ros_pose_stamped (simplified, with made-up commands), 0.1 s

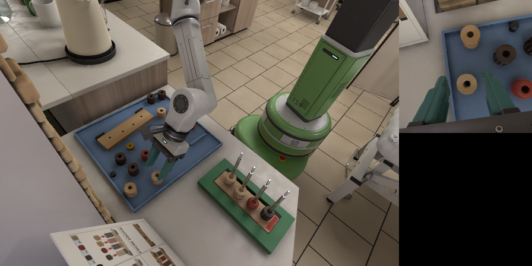R 905 181 796, 48 14 -87, 28 -96 0, 48. Base. Camera 1004 497 1366, -38 -52 -77, -88 47 11
pose: {position: {x: 0.9053, y: 0.1805, z: 0.7963}, orientation: {x: -0.957, y: -0.136, z: -0.254, w: 0.037}}
gripper: {position: 0.0483}
base: {forward: 0.0000, left: 0.0000, turn_left: 0.000}

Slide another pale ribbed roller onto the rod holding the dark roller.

pose: {position: {x: 0.9045, y: 0.1807, z: 0.7799}, orientation: {x: -0.957, y: -0.136, z: -0.254, w: 0.037}}
base: {forward: 0.0002, left: 0.0001, turn_left: 0.000}
